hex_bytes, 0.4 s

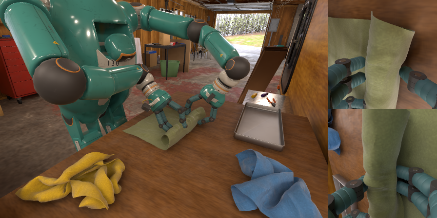R 62 304 526, 62 68 -39, -58 74 35, 28, tips 0 -22 145, 12 23 147, -12 23 147. L 130 303 612, -44 86 27, 74 51 -44, 43, tips 0 31 145, 12 -29 146, -12 -29 147. Base. Camera 1138, 1 41 91, 100 -3 0

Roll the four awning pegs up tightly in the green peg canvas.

800800800800800800E6E80080080080080080080080080080280E806800800800E7E8007997EC8008547EF8008597EF800800800
